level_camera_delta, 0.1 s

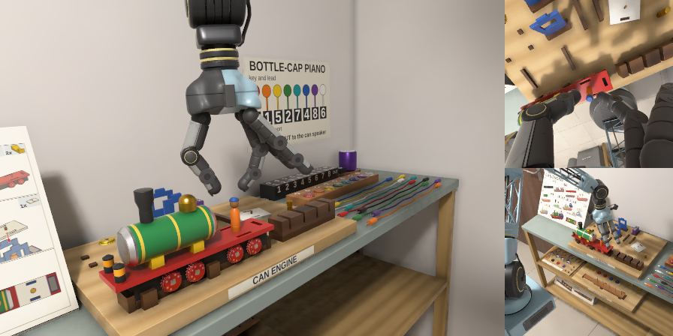R -45 122 549, 1 100 3, 97 -1 26, 27, tips 0 -26 176, 30 122 159, 0 24 178, -30 124 157. Camera 280, -1 19 98, 100 6 0

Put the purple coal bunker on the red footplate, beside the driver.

R484499537507490506504t500498500i500504497m500502500r500499500
